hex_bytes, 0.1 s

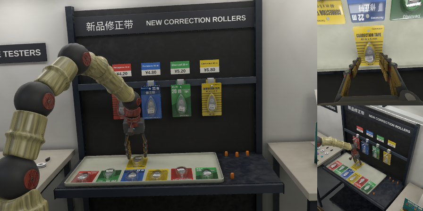R -127 519 1647, 2 96 28, -100 0 7, 62. Base. Camera 566, -1 18 98, 100 5 0

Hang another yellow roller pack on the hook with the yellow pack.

8067FE8307FC80880187F800800800
